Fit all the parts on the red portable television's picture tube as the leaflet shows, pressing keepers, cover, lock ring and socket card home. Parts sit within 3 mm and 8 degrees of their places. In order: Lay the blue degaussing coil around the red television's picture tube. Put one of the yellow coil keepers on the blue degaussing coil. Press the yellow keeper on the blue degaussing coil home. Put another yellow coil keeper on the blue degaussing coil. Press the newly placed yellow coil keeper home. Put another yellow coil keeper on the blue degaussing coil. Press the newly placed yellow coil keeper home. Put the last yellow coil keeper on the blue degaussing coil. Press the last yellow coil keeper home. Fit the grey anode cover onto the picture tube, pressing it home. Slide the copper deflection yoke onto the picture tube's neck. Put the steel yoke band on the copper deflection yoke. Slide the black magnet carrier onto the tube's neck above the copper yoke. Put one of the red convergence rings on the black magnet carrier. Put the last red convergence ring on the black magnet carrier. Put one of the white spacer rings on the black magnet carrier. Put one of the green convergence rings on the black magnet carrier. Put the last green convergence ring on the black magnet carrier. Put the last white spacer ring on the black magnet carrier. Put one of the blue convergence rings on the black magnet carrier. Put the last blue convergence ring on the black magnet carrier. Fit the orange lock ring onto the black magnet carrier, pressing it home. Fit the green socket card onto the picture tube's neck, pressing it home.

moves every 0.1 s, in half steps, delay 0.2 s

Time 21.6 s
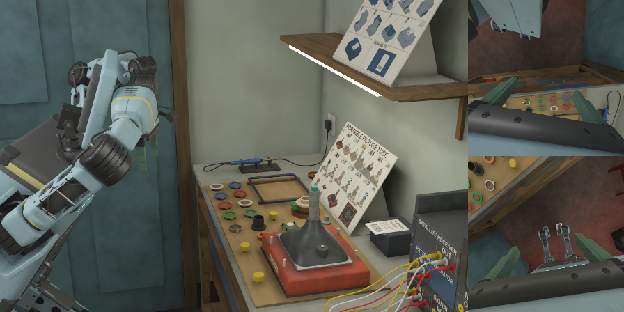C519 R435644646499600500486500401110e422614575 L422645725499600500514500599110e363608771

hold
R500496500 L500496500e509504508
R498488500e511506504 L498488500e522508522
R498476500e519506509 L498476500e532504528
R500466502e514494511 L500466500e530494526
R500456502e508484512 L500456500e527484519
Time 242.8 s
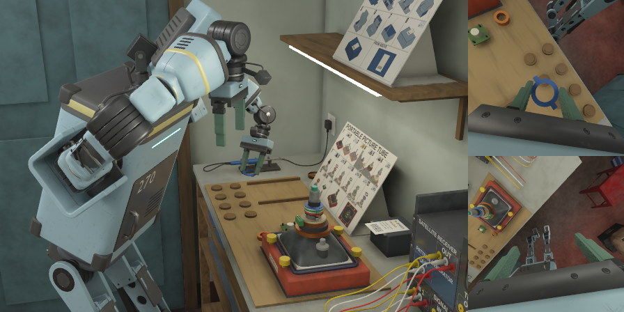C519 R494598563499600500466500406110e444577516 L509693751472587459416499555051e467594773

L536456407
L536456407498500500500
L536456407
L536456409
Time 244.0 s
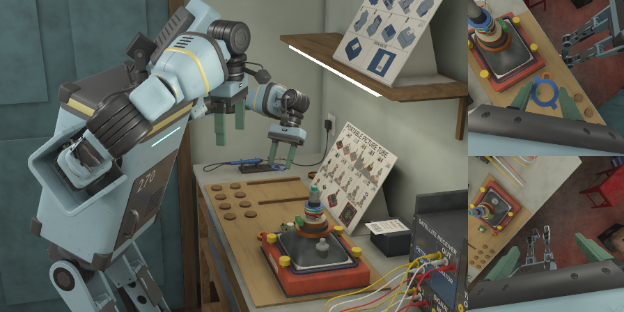C519 R494598563499600500466500406110e443576516 L531666692472587459416499555051e489630768

L535466401e582524414
L535470403e575500417
L537472403e566486419
L537476401e559480418
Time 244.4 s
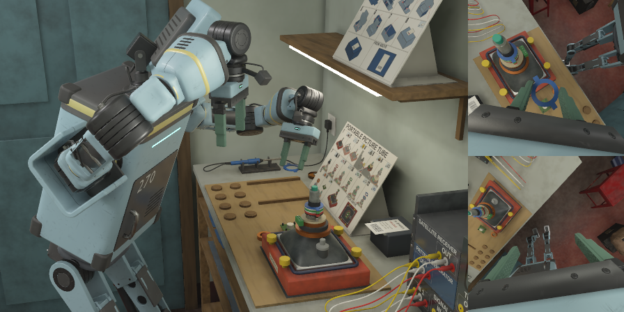C519 R495599563499600500466500406110e443577516 L540658671472587459416498555051e508644749

L535484401e551486414
L534494407
L530506418
L521518443
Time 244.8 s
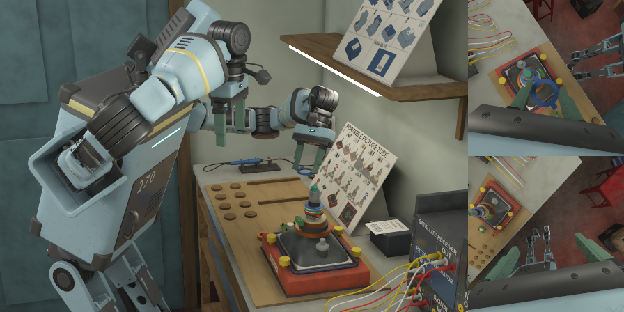C519 R495598563499600500466500406110e444577516 L548654649472587459416498555051e522641730

L512534472
L504546491
L500550498
L500548500
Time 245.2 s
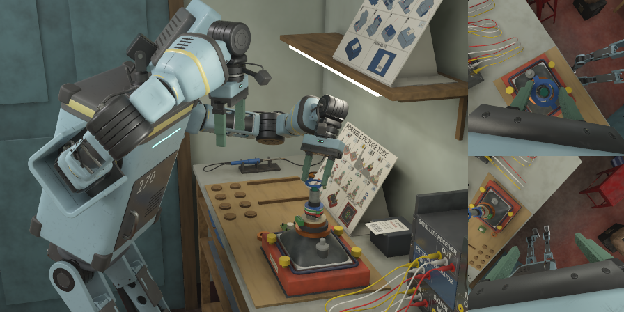C519 R494598563499600500466500406110e444577516 L552659639472587459416499554051e526642718

L500540502500502500500
L500528502
hold
hold
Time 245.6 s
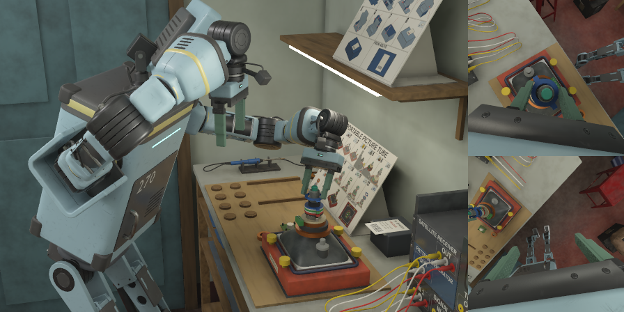C519 R495598563499600501466500406110e444577516 L552669639472587459417499555051e524647719

L500500500
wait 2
L500502500498498500500
L500504500
hold
L502504500
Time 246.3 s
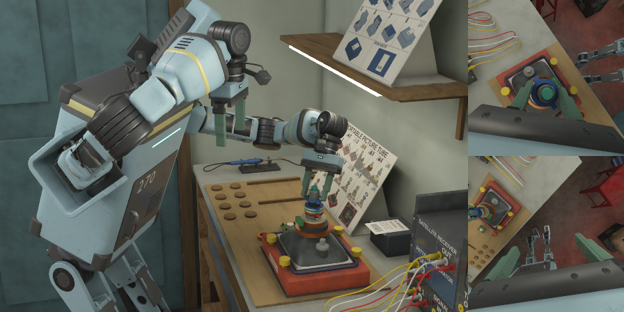C519 R495598563499600501466500406110e444577516 L552670639472587459416499555051e523648720

L502506500
L500508500
L498508500
L500508500
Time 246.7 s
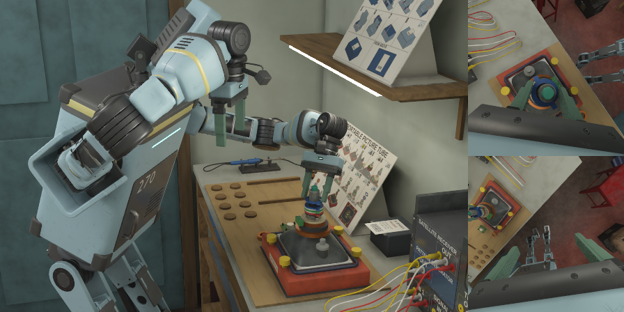C519 R494598563499600501466500406110e444577516 L552671639472587458416499554051e523648720

hold
hold
hold
L498504500
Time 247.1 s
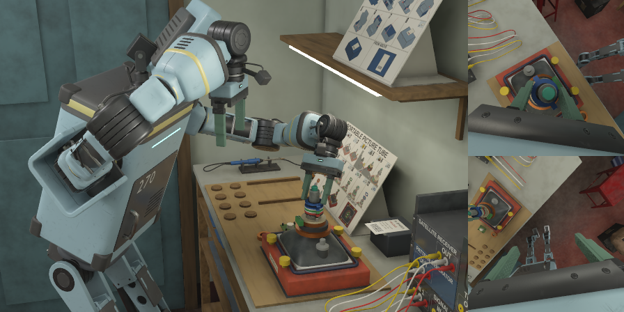C519 R495598563499600501466500406110e444577516 L552672639472587458416499555051e523649720

L498508502
L500508502
L500506500
hold
hold
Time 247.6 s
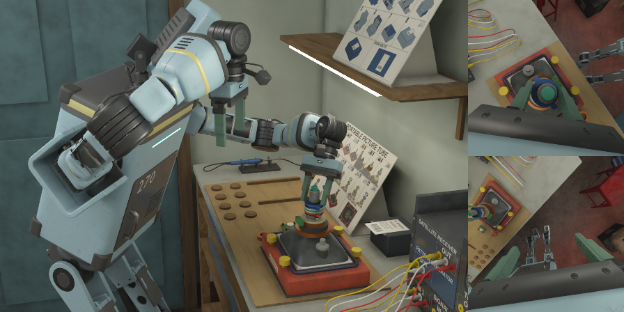C519 R494598563499600501466500406110e444577516 L552673639472587458416500555051e523649720

hold
L500500500500500500515
hold
hold
hold
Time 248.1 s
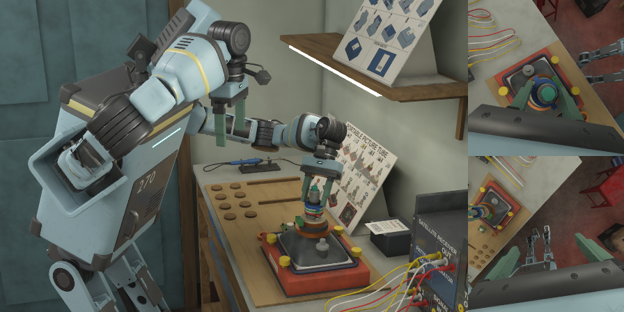C519 R494598563499600501466500406110e444577516 L551674639472587458416499555056e522649720

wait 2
L505486507
L509472516
L512458523
L511454529
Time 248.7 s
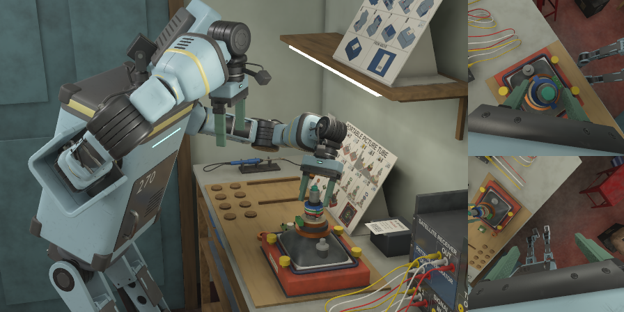C519 R495598563499600501466500406110e444577516 L552673639472587458416499555066e523649721

L502472543502500498500
L487498559505500497500
L474524574511500494500
L464542583516500491497
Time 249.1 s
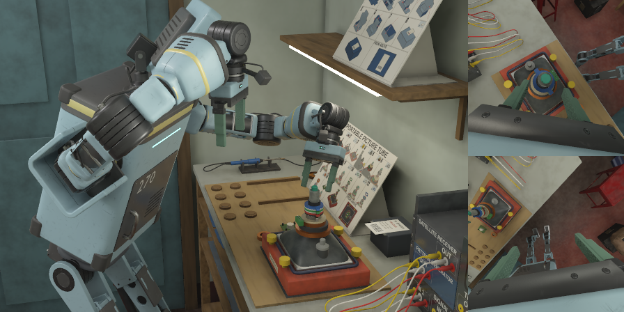C519 R495598563499600501466500406110e444577516 L554665646473587459416500554066e523645724

L456556579518502489500
L451562574519502487500
L446566567519500487500
L442568560518500489500
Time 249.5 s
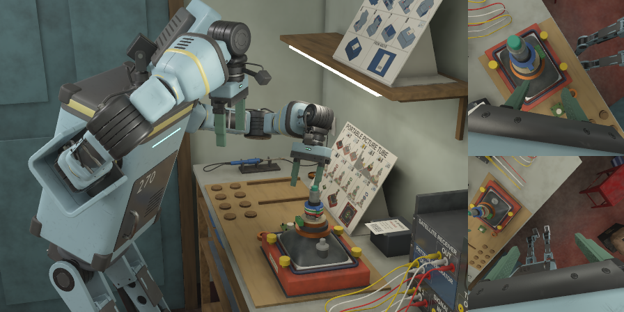C519 R494598563499600501466500406110e444577516 L545675665480593470416500555063e512645744

L437570553518502489500
L436572545518502489500
L436576537518500489500
L439580529518500489500
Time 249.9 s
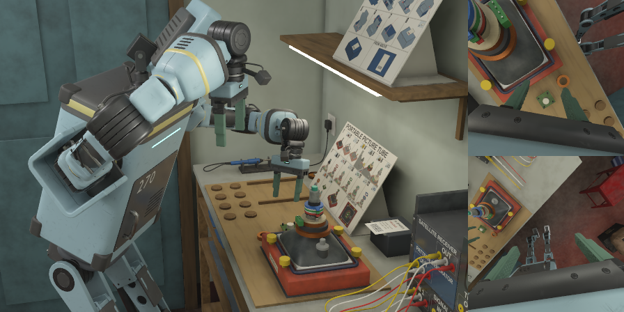C519 R494598563499600501466500406110e444577516 L533688677488598482417500555063e504644753

L453580520518500489500
L469574512514500490500
L485558505509500496500
L496538501504500499500
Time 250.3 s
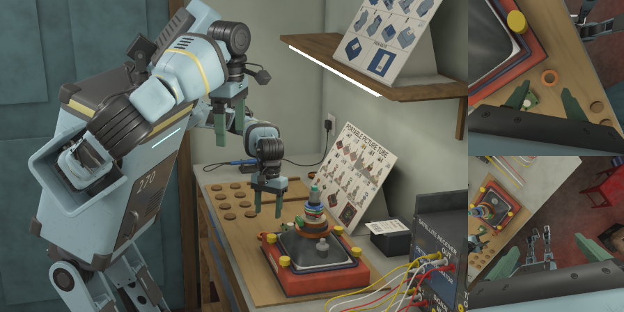C519 R494598563499600501466500406110e444577516 L521705684496600497417499555063e498646758

L500520500
hold
hold
hold
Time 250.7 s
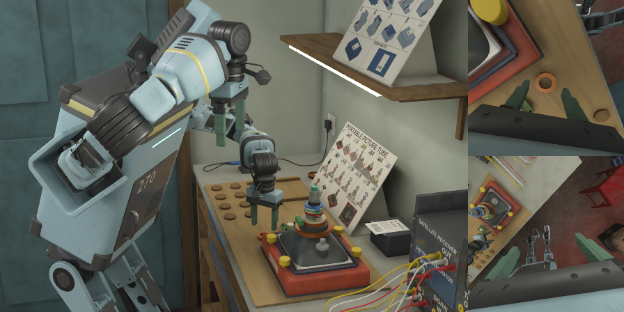C519 R495598563499600501466500406110e444577516 L519715684499600501417498555063e497650757

L502510502500500498500
L502522502
L502532502500498498500
L502536502
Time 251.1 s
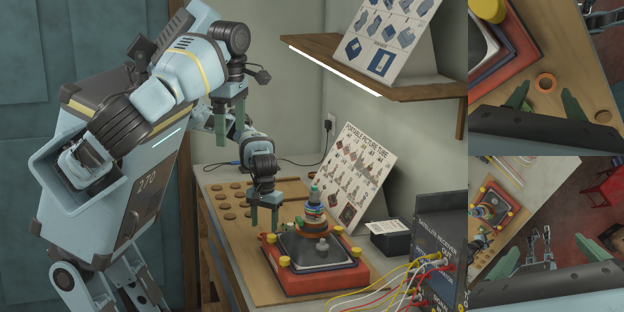C519 R494598563499600501466500406110e444577516 L519716685500600501417499555063e496650757

L500532502
L500524502
L500512500
hold
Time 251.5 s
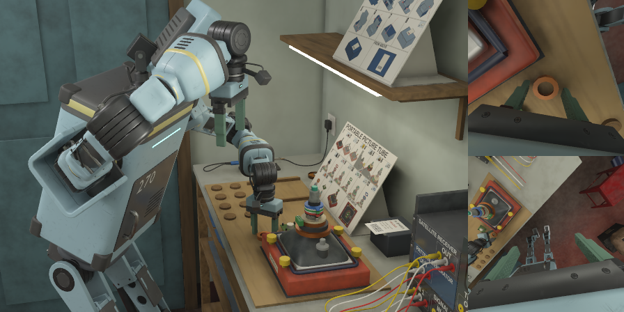C519 R495598563499600501466500406110e444577516 L519723685500600501416499554063e496653756

hold
L500500500500500500460
L500500500500500500460
L500500500500500500460
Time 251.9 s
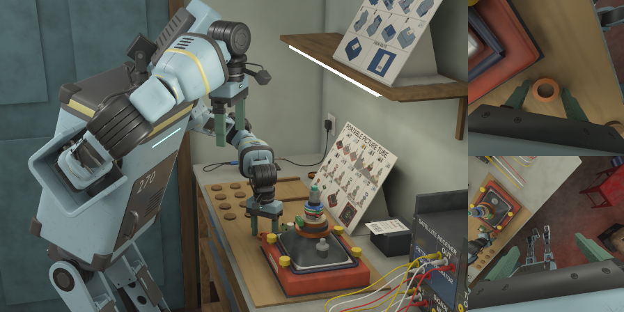C519 R494598563499600500466500406110e444577516 L519724685500600501416500555060e495654756

L500500500500500500490
L500500500500500500490
L500500500500500500490
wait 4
L500484500
L502464498
L509442498
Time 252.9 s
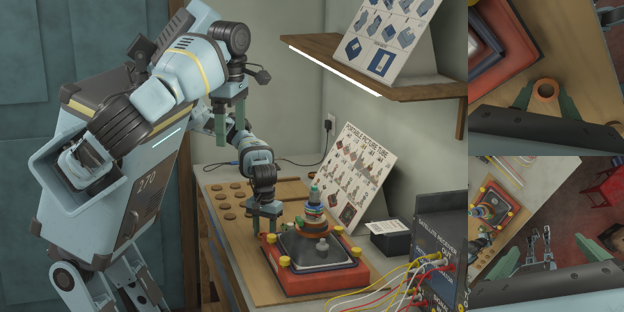C519 R494598563499600501466500406110e444577516 L519724685500600501416500554048e495654756

L515424495
L525414488
L534410482
L541410475e538484473
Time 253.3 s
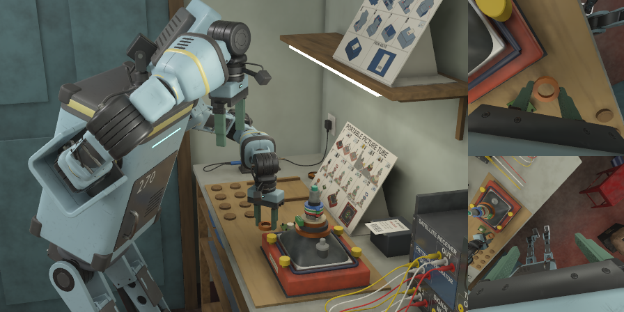C519 R494598563499600500466500406110e444577516 L521712684501600501416500554048e497650757

L548414471e544486464
L551418465
L550420461e553484449
L547420454e557462448
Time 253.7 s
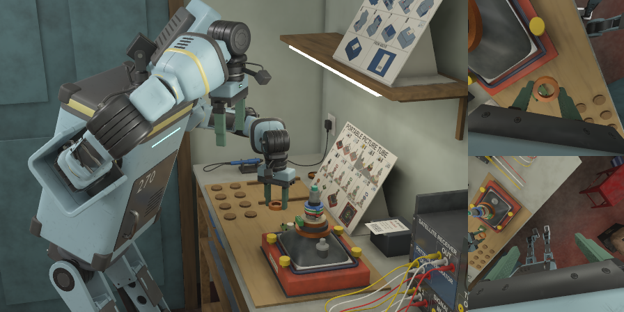C519 R494598563499600500466500406110e443576516 L530692679500600501416500554048e505646751

L546422450e557442448
L545424446e554430443
L542428441e545428444
L539430434500502500500e541426437
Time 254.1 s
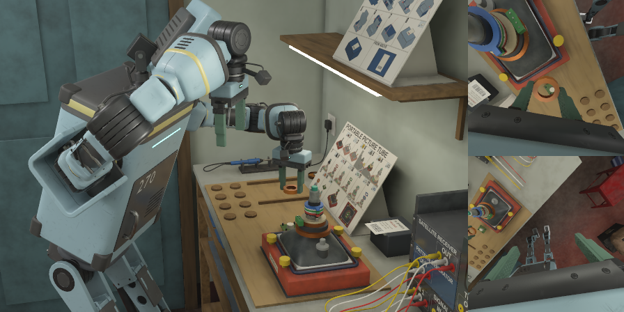C519 R495598563499600500466500406110e444577516 L541675669500600501416499554048e517638740

L534434429e536422431
L529448424e530436426
L523462425e524462425
L516488438e518488436
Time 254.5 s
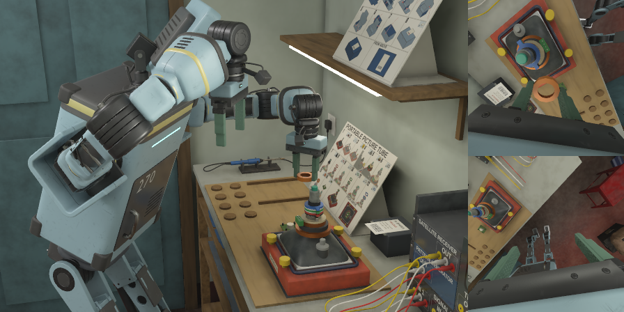C519 R494598563499600500466500406110e443576516 L549659655499600501417499555048e526622726

L508510457e510502459
L502522478
L502520492
hold
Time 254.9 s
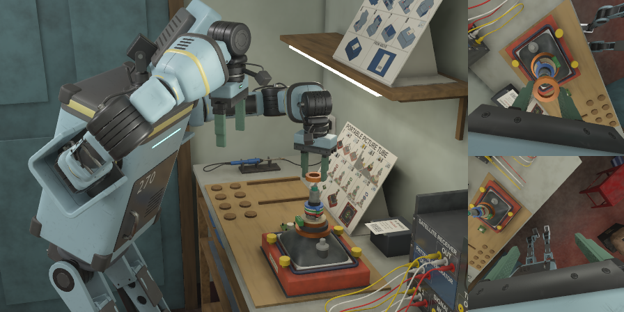C519 R495598563499600501466500406110e444577516 L553656641499600501416499555048e530618712

L500502500
hold
hold
L500508500502498500500
